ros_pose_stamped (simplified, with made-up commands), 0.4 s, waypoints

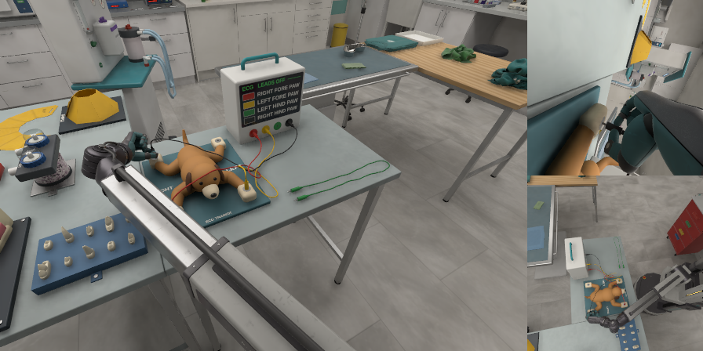R 740 509 917, 57 -67 -47, 75 66 -2, 0, tips 18 36 104, 20 56 103, 7 32 71, -8 29 64, -17 31 57. Base. Camera 37 170 1437, 74 -2 -67, -3 -100 0
pose: {position: {x: 0.7402, y: 0.5095, z: 0.9167}, orientation: {x: 0.349, y: 0.784, z: -0.222, w: 0.464}}
gripper: {position: 0.0000}
thumb: {thumb_x: 0.0177, thumb_y: 0.0364, thumb_z: 0.1045}
index: {index_x: 0.0195, index_y: 0.0559, index_z: 0.1033}
middle: {middle_x: 0.0073, middle_y: 0.0324, middle_z: 0.0711}
ring: {ring_x: -0.0076, ring_y: 0.0291, ring_z: 0.0644}
little: {little_x: -0.0169, little_y: 0.0310, little_z: 0.0571}
base: {forward: 0.0000, left: 0.0000, turn_left: 0.000}

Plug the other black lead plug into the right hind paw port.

pose: {position: {x: 0.7404, y: 0.5102, z: 0.9119}, orientation: {x: 0.349, y: 0.784, z: -0.222, w: 0.463}}
thumb: {thumb_x: 0.0216, thumb_y: 0.0624, thumb_z: 0.0835}
index: {index_x: 0.0253, index_y: 0.0338, index_z: 0.0827}
middle: {middle_x: 0.0073, middle_y: 0.0324, middle_z: 0.0701}
ring: {ring_x: -0.0079, ring_y: 0.0293, ring_z: 0.0631}
little: {little_x: -0.0161, little_y: 0.0310, little_z: 0.0586}
